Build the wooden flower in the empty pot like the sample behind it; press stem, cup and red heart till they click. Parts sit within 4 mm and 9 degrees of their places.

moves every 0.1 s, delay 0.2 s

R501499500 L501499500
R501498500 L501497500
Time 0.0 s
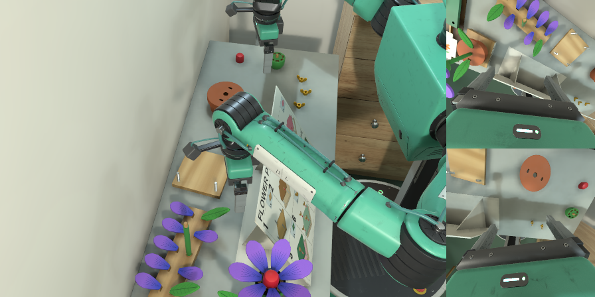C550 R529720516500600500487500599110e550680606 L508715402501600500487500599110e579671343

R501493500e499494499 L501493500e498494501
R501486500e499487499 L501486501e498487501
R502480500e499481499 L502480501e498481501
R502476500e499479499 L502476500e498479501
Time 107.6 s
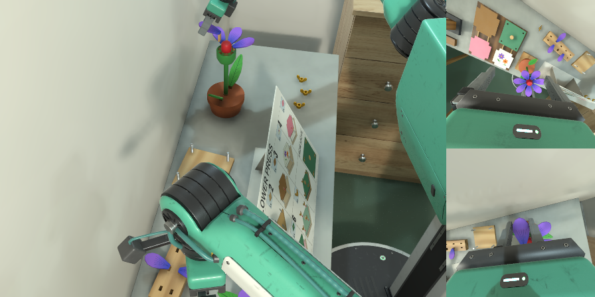C550 R487708535458590511525500597035e595660566 L495673329501600500488500599110e565630269

hold
hold
hold
R501499503
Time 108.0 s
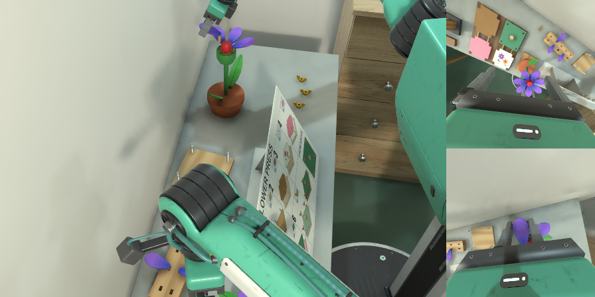C550 R487710535458590511525499597035e596661566 L494673329501600500488500599110e565630269

R500502505501500499500
R500512504
R500521501
R501521500
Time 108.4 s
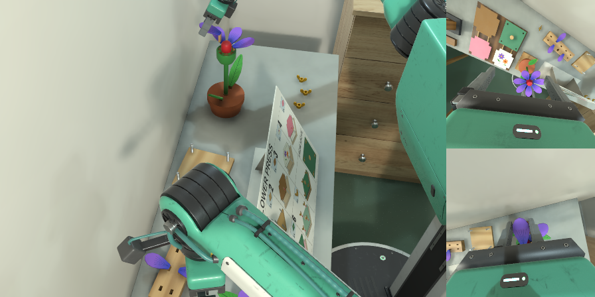C550 R487710536458590512525499597035e596661566 L495673329501600500488500599110e565630269

R502515499
R502512499
R502511499
R502507499
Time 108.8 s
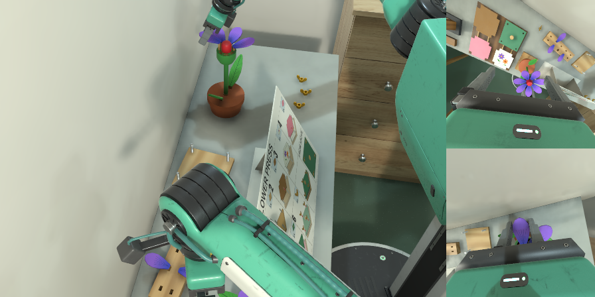C550 R487719537459590512525498597035e596661566 L494673329501600500488500599110e565630269

hold
hold
hold
R501498499500500500510
R501498499500500500508
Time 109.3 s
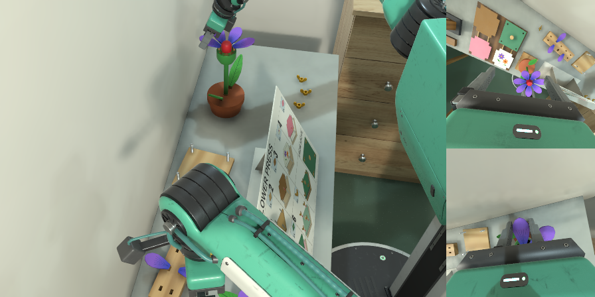C550 R487722537459590512525498597035e595661566 L494673329501600500488500599110e565630269

hold
hold
R501494499
R501485499
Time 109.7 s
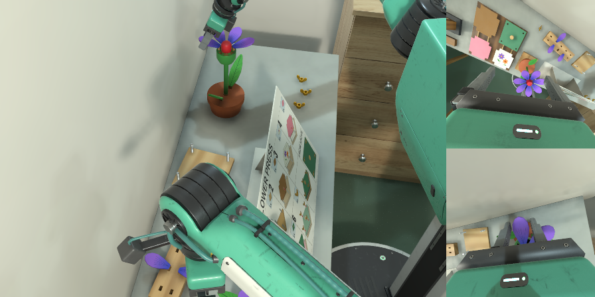C550 R487722537459590512525498597043e595661566 L495673329501600500488500599110e565630269

R500481493
R499485482500501500500
R496493464
R493501447500502499500e461483490
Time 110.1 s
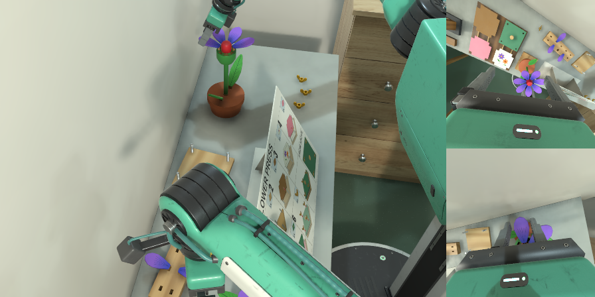C550 R487718536459590512525499597043e595661566 L494673329501600500488500599110e565630269

R491507435e450477486
R490511431500501499500
R489515432500501499500
R489518432
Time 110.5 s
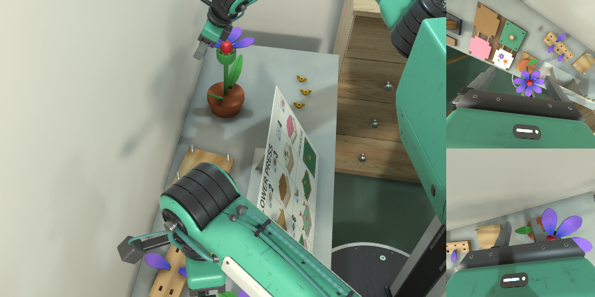C550 R484718516460591512527499596043e581654563 L494673329501600500488500599110e565630269

R489520432499501500500e436487461
R488521433499501500500
R488521433499501500503
R488522434
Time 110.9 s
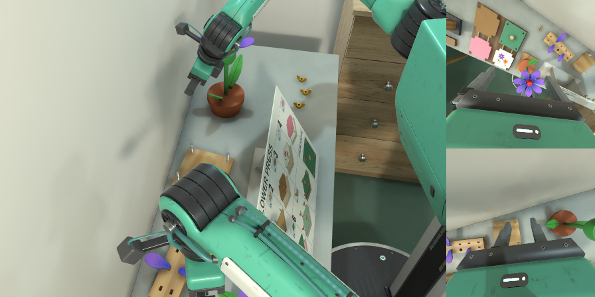C550 R478726488461591513528498596043e556648550 L494673329501600500488500599110e565630269

R487523434500501500500e448507445
R486524435e452510441
R487524434e458512439
R487524434499500500500
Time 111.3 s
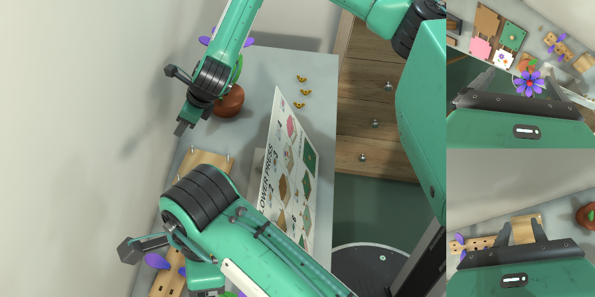C550 R473735460462591513530499596046e533648530 L494673329501600500488500599110e566630269

R487523435
R487523435499500500500
R487524435
R487524436499501500500
